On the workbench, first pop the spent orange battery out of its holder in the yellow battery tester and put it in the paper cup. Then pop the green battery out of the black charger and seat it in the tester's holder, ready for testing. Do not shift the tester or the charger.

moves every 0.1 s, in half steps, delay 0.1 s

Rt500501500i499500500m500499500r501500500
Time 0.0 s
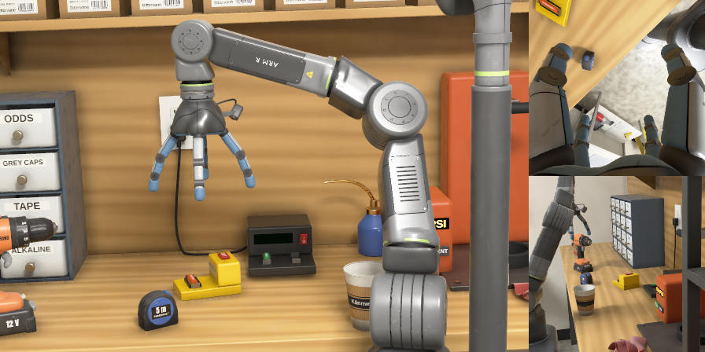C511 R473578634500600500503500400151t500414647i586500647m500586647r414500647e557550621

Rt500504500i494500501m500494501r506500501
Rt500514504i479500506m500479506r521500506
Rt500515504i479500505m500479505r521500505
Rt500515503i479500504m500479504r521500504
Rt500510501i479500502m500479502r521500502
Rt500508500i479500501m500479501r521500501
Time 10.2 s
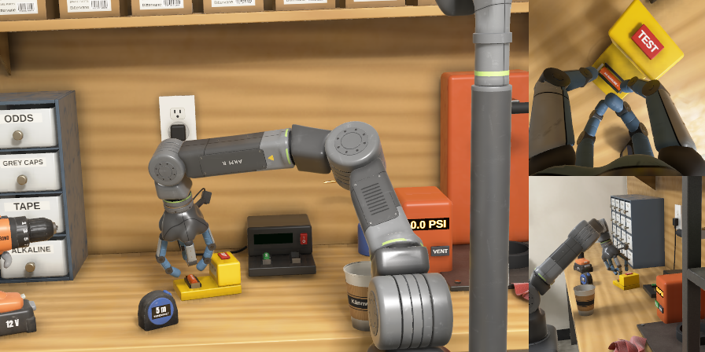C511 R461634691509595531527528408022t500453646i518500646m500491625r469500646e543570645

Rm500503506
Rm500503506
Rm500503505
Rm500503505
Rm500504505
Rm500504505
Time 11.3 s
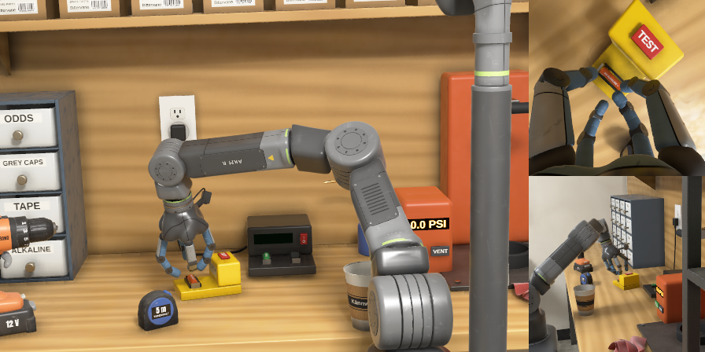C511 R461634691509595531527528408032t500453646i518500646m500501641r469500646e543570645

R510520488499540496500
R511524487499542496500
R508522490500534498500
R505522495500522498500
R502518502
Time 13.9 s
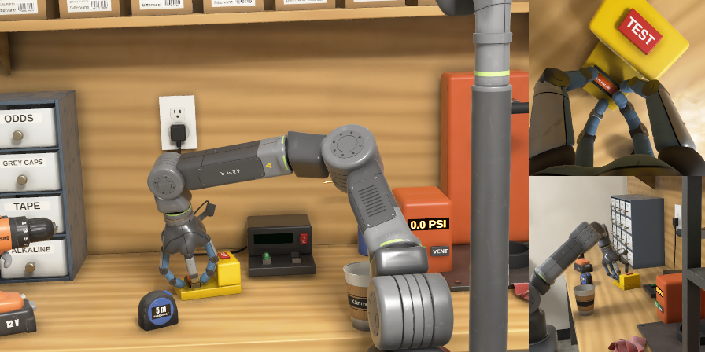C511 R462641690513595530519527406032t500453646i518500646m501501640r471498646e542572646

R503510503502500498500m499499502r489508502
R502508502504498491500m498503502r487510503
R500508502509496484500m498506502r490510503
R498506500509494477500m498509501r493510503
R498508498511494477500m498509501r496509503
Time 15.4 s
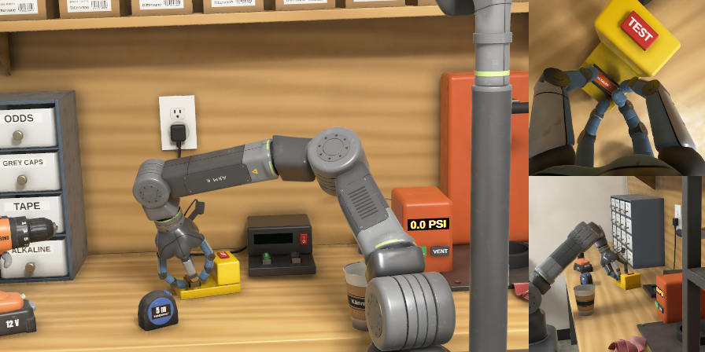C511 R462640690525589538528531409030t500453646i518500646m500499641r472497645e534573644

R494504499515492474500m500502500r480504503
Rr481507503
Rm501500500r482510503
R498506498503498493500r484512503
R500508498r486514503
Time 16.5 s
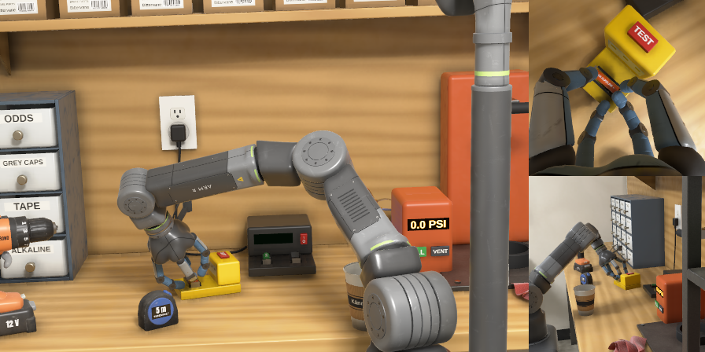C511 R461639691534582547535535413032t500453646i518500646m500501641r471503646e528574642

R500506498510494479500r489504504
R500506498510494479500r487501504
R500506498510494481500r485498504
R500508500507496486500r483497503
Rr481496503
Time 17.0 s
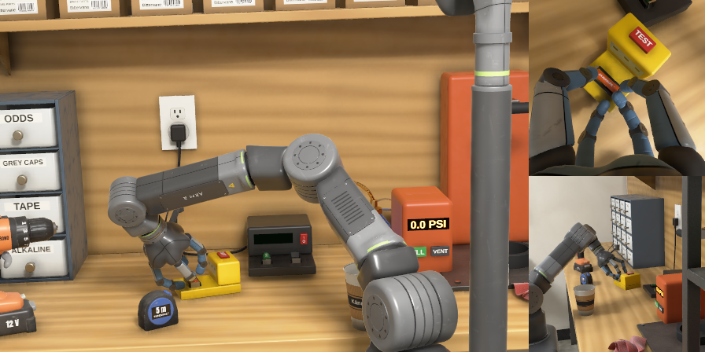C511 R460638690541574553542536417032t500453646i518500646m500501641r471501646e523575641

hold
Rr480498503
Rr481501503
Rr481505503
R502508500r482508503
R503504495r483510503
R506500490498500500500r484512503
R506494490492500508500r485514502
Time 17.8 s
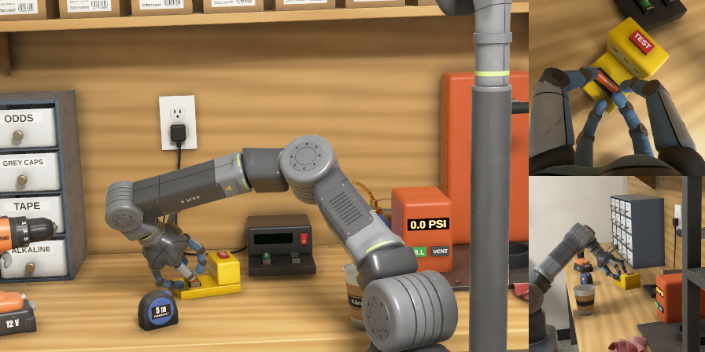C511 R461638690542573554543537418032t500453646i518500646m500501641r468498647e523575641

R505490495484500520500r487514502e535480502
R503490503478500530500r490512502e549478507
R502488510475502534500r495505501
R501488512473502537500r502495501
R501486514474502539500r509486498
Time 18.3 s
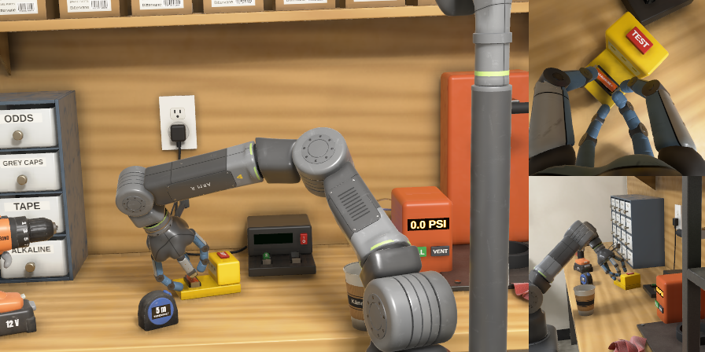C511 R461636690532582547538534414032t500453646i518500646m500501641r461510648e529572641

R499484515474502539500r509490498
R501486514476502538500r505496498
R500490510
R501494506491500516500r500501500
hold
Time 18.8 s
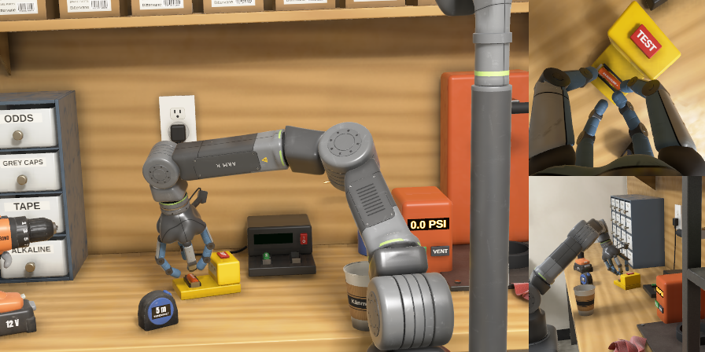C511 R461634692511594532529528409032t500453646i518500646m500501641r469499647e541571645

R500498502498500502500
hold
hold
Rt500511500i504500500m500493494r506500500
Rt500512500m500487489
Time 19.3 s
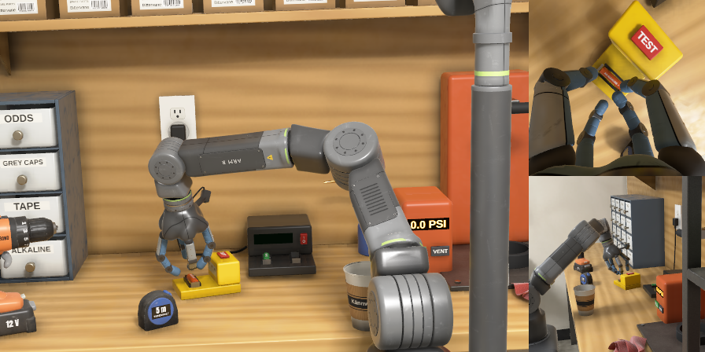C511 R460634692508595531529527408032t500453646i518500646m500501641r468500647e542571645

Rm500484487
Rm500486487
Rm500491489
Rm500495492
Rm500497493
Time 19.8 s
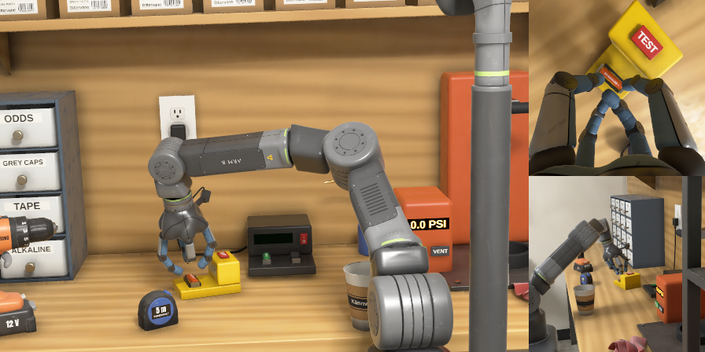C511 R460634692509595531529527408002t500465646i522500646m500483625r474500647e542571645

Rm500498493
Rm500498493
Rm500498493
Rm500499493
Rm500499493
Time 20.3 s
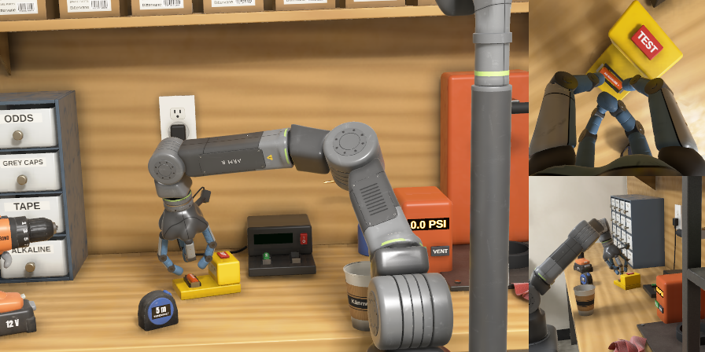C511 R460634692509595531529527408000t500465646i522500646m500479613r474500647e542571645

Rm500500494
Rm500500494
R500498500m500500494
R498484502498500498500m500500494
R500468508492500494500m500500494
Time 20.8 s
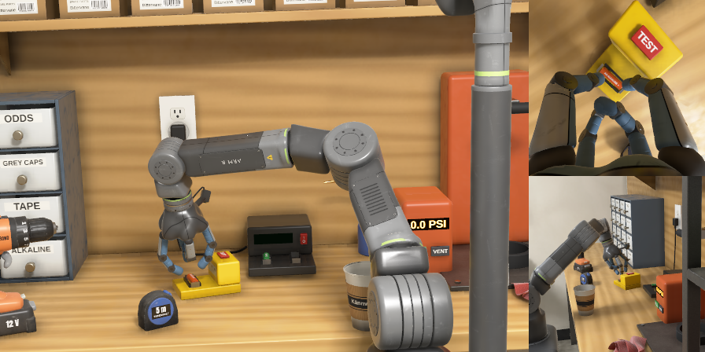C511 R460634692509595531529527408000t500465646i522500646m500478604r474500647e542571645

R498462517483500487500m500501494
R500466527475502479500m500501494
R499474531468502474500
R499482531467502473500
R499490523473500479500m500500499
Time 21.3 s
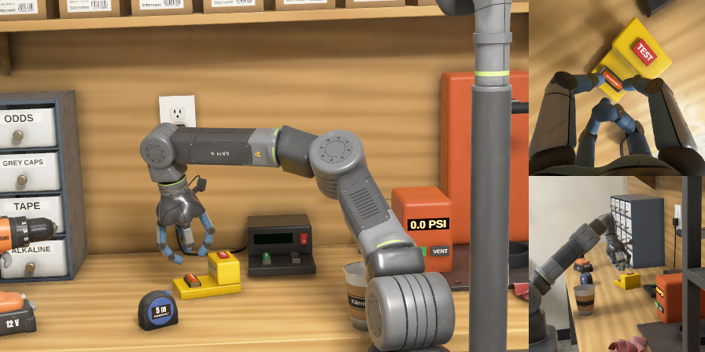C511 R460628695517596520530514406000t500465646i522500646m500479595r474500647e534576646

hold
R501498506492500494500
hold
hold
hold
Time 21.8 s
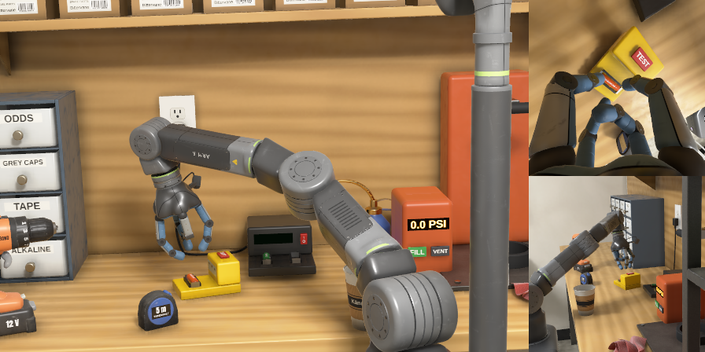C511 R461626698526596508530500405000t500465646i522500646m500479594r474500647e521584646

hold
Rt500496502i508500503m500503509r493500502
Rt500482504i535500506m500522537r468500505
Rt500468504i561500501m500561555r441500500
Rt500457498i577500484m500589544r423500483
Ri561500478m500583519r441500479
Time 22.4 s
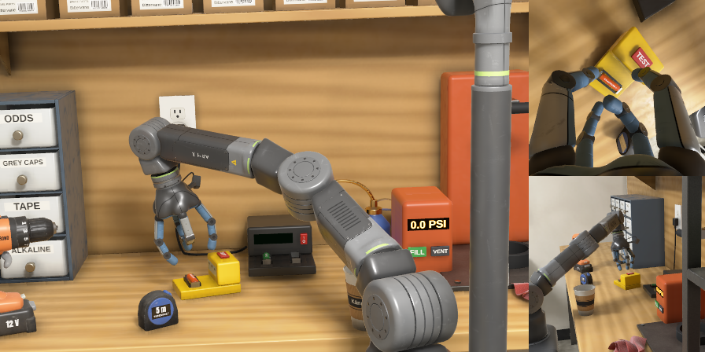C511 R461627698526596508530500405034t500448651i552500653m500497629r446500652e521584646

Rt500481496m500558498
Rt500492498i515500489r488500490
Ri506500495r494500495
Rt500499500i503500497
hold
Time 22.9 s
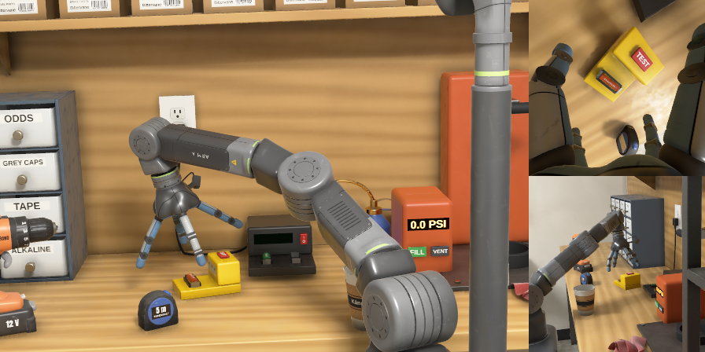C511 R461626698526596508530500405151t500414647i614500630m500585647r386500630e521584646

Rt500503500m500499500
R500508500t500510500m500493500
R500522500t500512500m500488500
R500534500t500511500m500489500
R500540500t500508500m500489500
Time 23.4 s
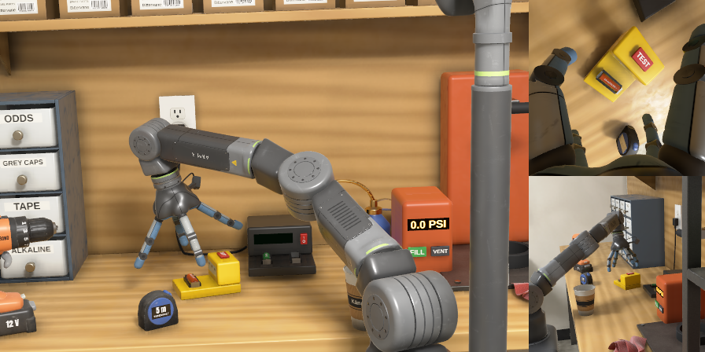C511 R461627698526596508530500405140t500423647i611500632m500578647r385500629e521584646

R500538500t500506500m500489500
R500532500t500505500m500489500
R500522500t500505500m500489500
Rt500506500m500489500
R500504500t500508500m500489500
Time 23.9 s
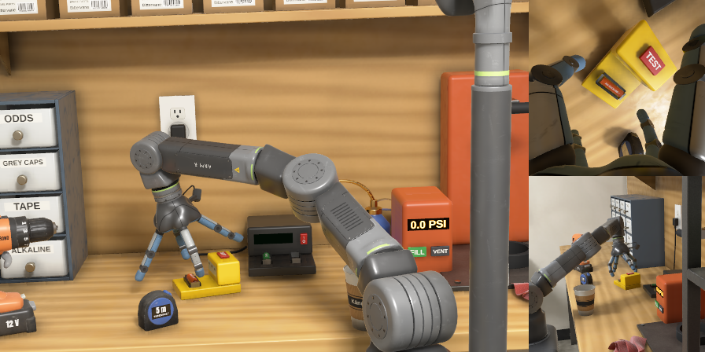C511 R461634698526596508530500405110t500434647i611500632m500560647r385500629e524585648

Rt500508500m500488500
Rt500508500m500488499
Rt500508500m500488495
Rt500508500m500488491
Rt500508500m500491491
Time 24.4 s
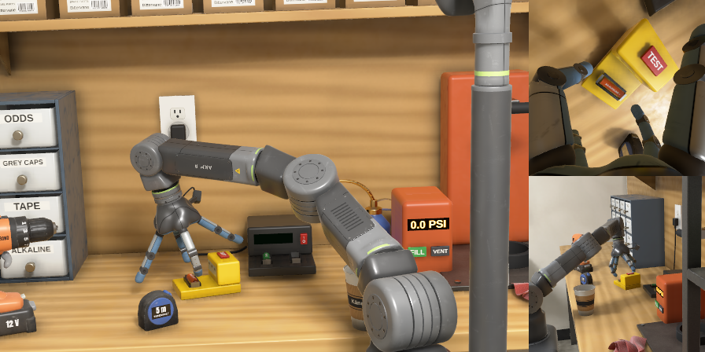C511 R461635698526596508530500405083t500445647i611500632m500544645r385500629e524585648

Rt500512496
Rt500512492m500497495
Rt500512490m500498497
Rt500505495
Rt500503495
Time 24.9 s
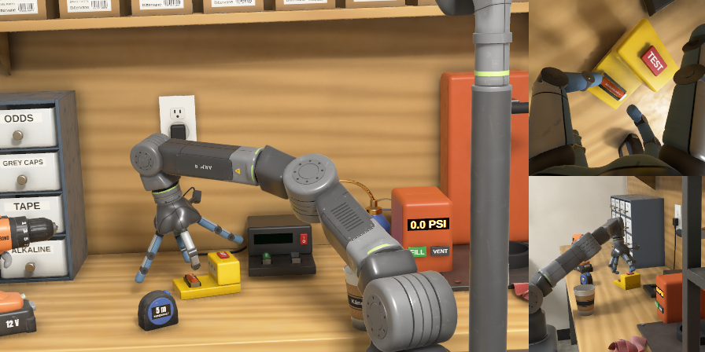C511 R461635698526596508530500405056t500462640i611500632m500534635r385500629e524585648

Rt500502497
R500502500t500503499m500497499
R500518500t500499502m500500499
R500534500t500501499m500499499e507502505
R500542500t500500498i503500498m500501500
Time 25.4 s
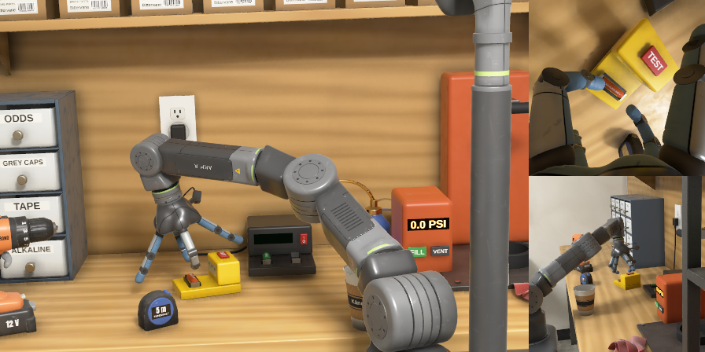C511 R461635698526596508530500405050t500466636i611500632m500532634r385500629e524585648

R500540500
R502530502502502500500t500500499i504500497
R500524500i502500498
R500514500
R500508500500500500500i501500499
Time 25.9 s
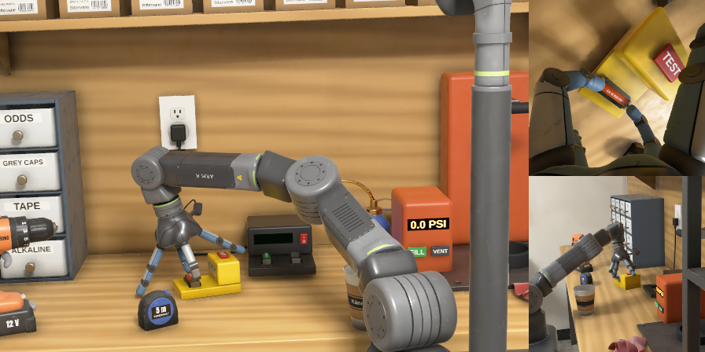C511 R461642698526596509530500404050t500467634i614500630m500533633r385500629e525586650

hold
hold
Rt500503499i502500498m500497500
Rt500505499m500495499
Rm500495500
Rt500498500m500495500
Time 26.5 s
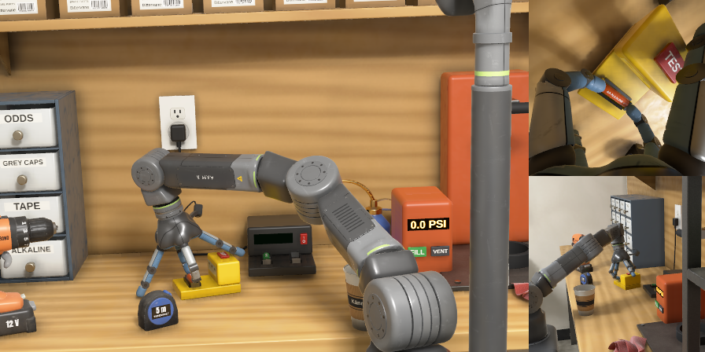C511 R461643698526596508530500404046t500469633i613500631m500531633r385500629e525587650

Rt500501499i502500498m500495498
Rt500502499i500500499r502500502
Rt500504498i499500500m500495498r503500502
Rr503500502
Rr502500501
R500500498509500502500i500499500r503500503
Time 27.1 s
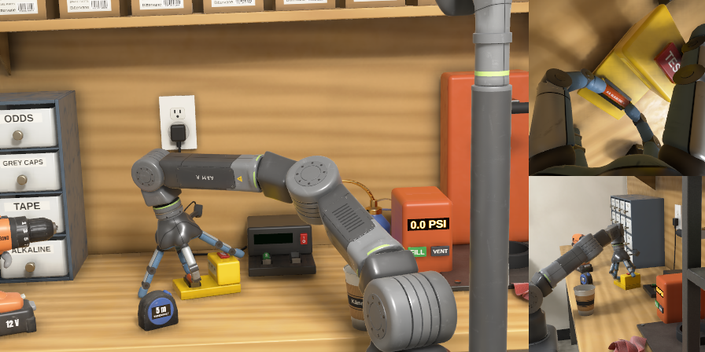C511 R461643698526596509530500404044t500469632i611500632m500528632r389500632e525587650

R500498498518500506500i499500500
R500496498525500509500
R501494496529500510500t500504498r501500500
R501494496529500510500m500495498
R501492496529500510500t500502500m500496499r499500499
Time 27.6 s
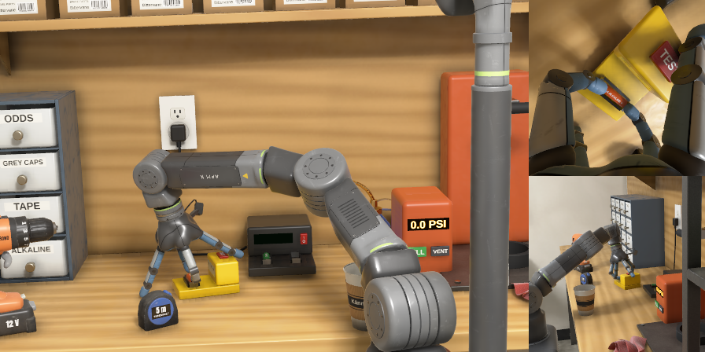C511 R461642698524595519530511405038t500472631i609499634m500525631r391500634e530582649

R501490496527500510500t500503500m500495499
Rt500503500i503501498m500495499
Rt500504499i503501498m500494498
R500496500504500501500t500504499i503500498m500494498r497500498
Rt500498502i504500496m500504503r495500496
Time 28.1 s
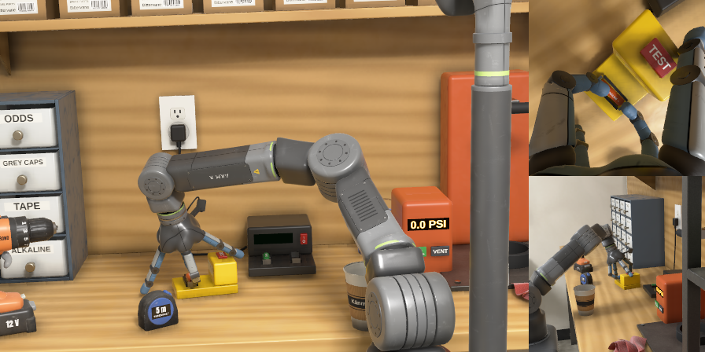C511 R461641697519592533529527408028t500476631i608500635m500519630r393500636e536576647

Rt500500503i504500496
Ri506500494r495500496
R500498500t500497501i506500494m500506501r496500496
R498494500496500499500t500491500m500510501
R498492502489502498500t500490502m500511502r497500497
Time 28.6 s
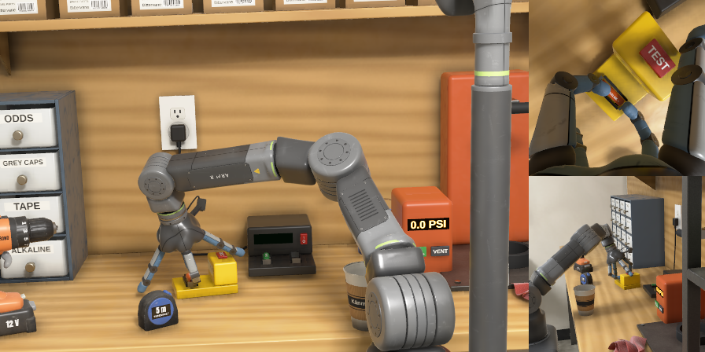C511 R461640698519592534529528408032t500476633i609500634m500523633r388500632e536576647

R495494507478504495500
R494498512467506491500
R490502512459506489500
R492504512460506488500
R495504507471504490500r496500496
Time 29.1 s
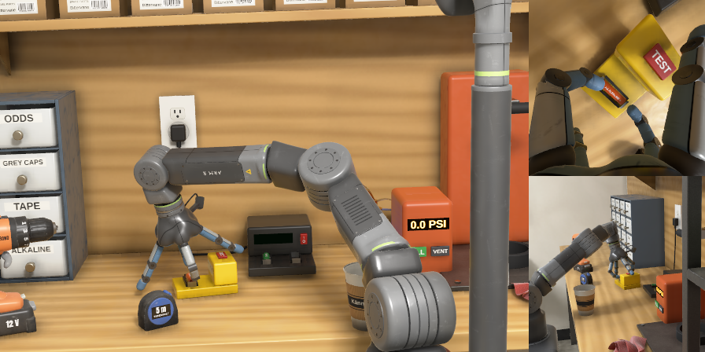C511 R460639699523595520527514405052t500466635i610500633m500534634r388500632e529582649

hold
R500502500493502497500
hold
hold
hold
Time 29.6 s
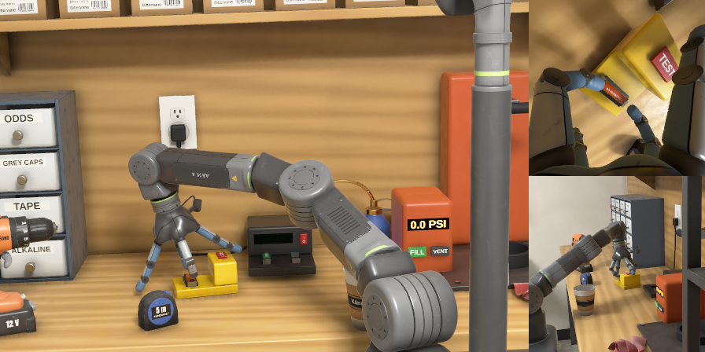C511 R460640699527596507525500403052t500466635i610500633m500534634r388500632e522588649

R500504500
R500508500
R500512500
R500514500
R500514500
R500512500
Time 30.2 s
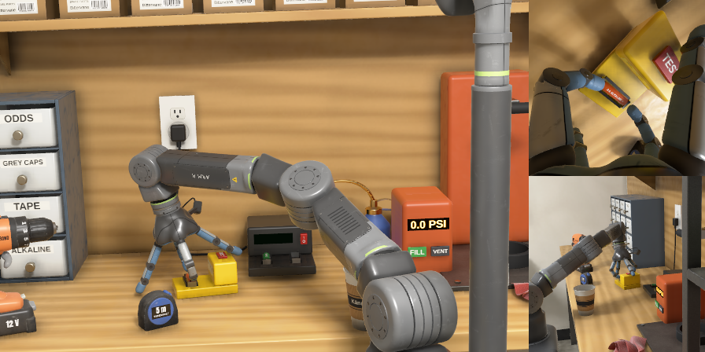C511 R460641699527596507525500403052t500466635i610500633m500534634r388500632e522589649

R500508500
hold
Ri505500495m500500501
Rt500499501i506500494
hold
Ri503500497
Rt500503499i503500497m500497499r497500497
Rt500505498m500495498
hold
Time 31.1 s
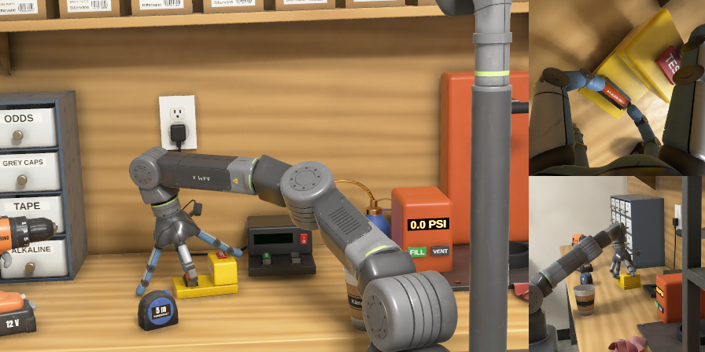C511 R460642699527596507525500403049t500468634i611500633m500533634r388500632e522589650

Rm500496499
Rt500497501m500499499
Rt500501500i502500498m500494497r498500498
Ri501500500r500500499
R500500500t500503499i499500501m499495499r501500500
hold
Ri498500501r499500499
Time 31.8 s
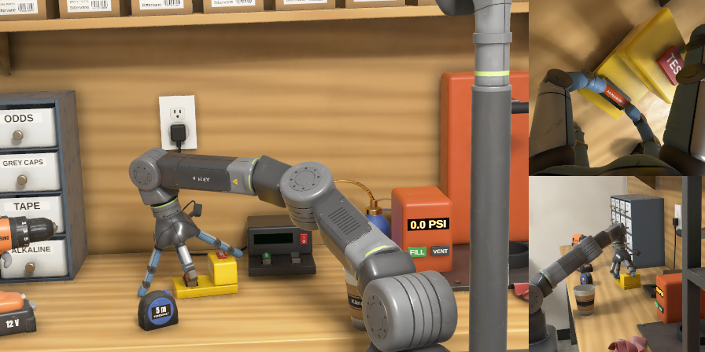C511 R460642699527596507525500403043t500469633i611500633m501528632r392500635e522589650

hold
hold
Rt500503498i495500504r498500498
Rt500506497i494500504m500493498r498500499
hold
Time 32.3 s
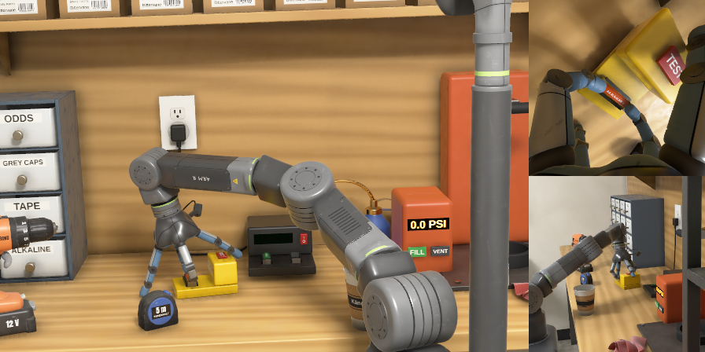C511 R460642699527596507525500403043t500469633i609500634m500528632r395500637e522589650

Ri493500505m500491497r499500499
Rt500507496m500490496r501500501
Rt500508496r503500502
Rm500489495r504500503
Rt500509495m500488495
Rm500487494r504500503
hold
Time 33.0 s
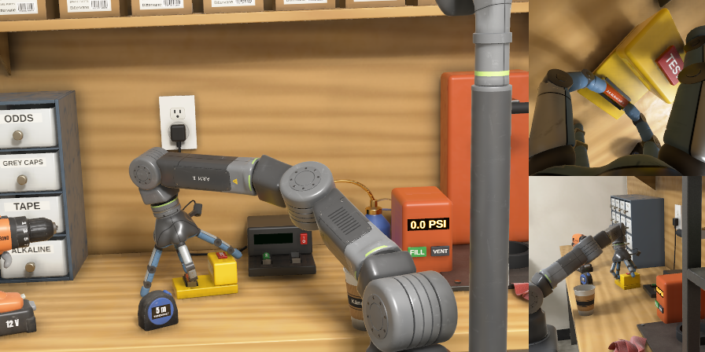C511 R460642699527596507525500403043t500469633i608500635m500528632r396500638e522589650

R500500500
R500498500
R500496500
R500494500
R500492500t500510495i493500504
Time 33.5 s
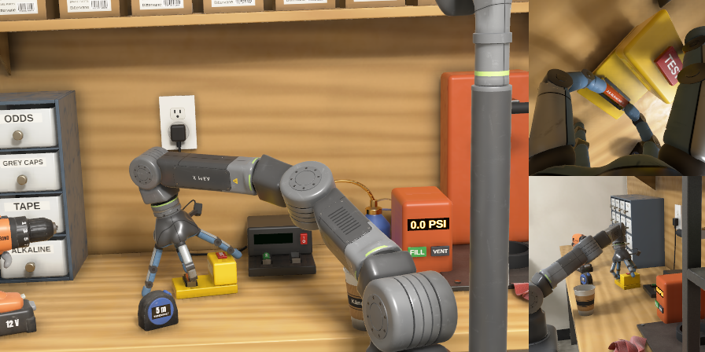C511 R460642699527596507525500403043t500470633i607500635m500528633r398500639e522589650

R500492500
Ri493500504m502487494
Ri493500504m502486493
R500498500t500506496i493500504m502490495
Ri493500504m501490495
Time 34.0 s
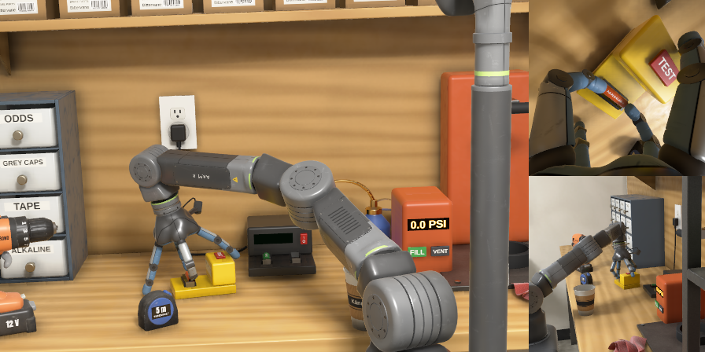C511 R460641699527596507525500403043t500470633i601500639m500528633r399500640e522589649

Ri493500504
hold
hold
Rt500507496i494500503m501488494
Rt500508496i494500503m500487494
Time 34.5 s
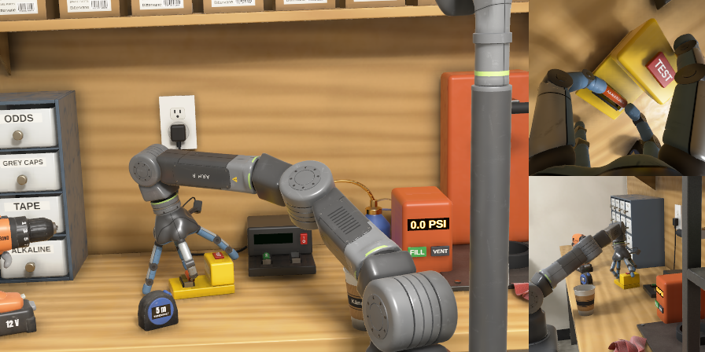C511 R460641699527596507525500403043t500470633i598500641m500528633r399500640e522589649

R500500500t500509495m501486492
R502492502
R502482502t500508496m501488494
R504470501m501486493
R504462501t500509495i495500503m500486492
R504448501t500507496i496500502m500488493
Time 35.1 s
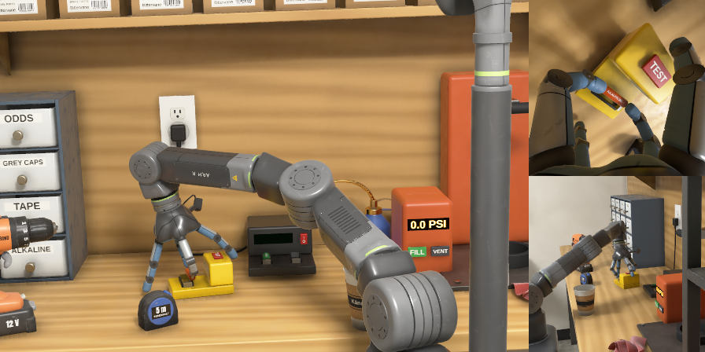C511 R460638699527596507525500403043t500470633i593500643m501528633r399500640e522588649

R506434499t500507497m500489495
R516418490t500507496m500488493
R532408478t500508496m500486493e527448484
R553404461500498500500t500506497m500490495e561422480
R573406449t500507497m499489495e590402473
